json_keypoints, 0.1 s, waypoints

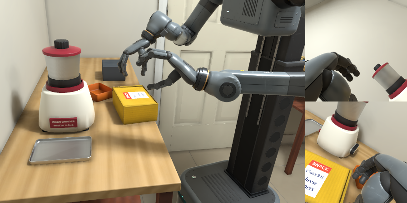R 522 -90 122, 3 18 -98, 99 -17 0, 53, tips 17 12 124, 27 81 125, 6 82 125, -16 80 121. L 579 198 217, 82 -39 -42, -31 31 -90, 60, tips 17 -9 124, 27 -85 125, 6 -85 125, -16 -85 121. Base. Camera 842 870 462, -36 -84 -42, -93 37 5
{"right": {"points": [518.6, -111.1, 240.2, 485.9, -83.5, 122.2, 558.0, -95.8, 122.1], "thumb": [17.0, 12.2, 123.9], "index": [26.7, 81.3, 124.8], "middle": [5.6, 82.4, 124.6], "ring": [-15.6, 80.4, 121.4]}, "left": {"points": [480.0, 244.7, 267.0, 566.0, 210.8, 180.8, 591.1, 186.2, 252.3], "thumb": [16.7, -8.7, 123.8], "index": [27.0, -84.8, 124.9], "middle": [5.6, -85.0, 124.6], "ring": [-16.0, -84.7, 121.3]}, "base": [0.0, 0.0, 0.000]}

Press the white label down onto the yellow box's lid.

{"right": {"points": [520.9, -131.7, 205.5, 489.9, -103.5, 87.7, 559.3, -115.6, 87.6], "thumb": [17.0, 15.2, 123.9], "index": [26.7, 78.6, 124.8], "middle": [5.6, 81.0, 124.6], "ring": [-15.9, 80.0, 121.4]}, "left": {"points": [480.2, 245.2, 266.7, 565.8, 211.4, 179.9, 591.3, 186.6, 251.7], "thumb": [16.6, -9.0, 123.8], "index": [27.4, -84.1, 124.8], "middle": [5.6, -84.7, 124.6], "ring": [-15.9, -84.7, 121.2]}, "base": [0.1, 0.0, 0.001]}
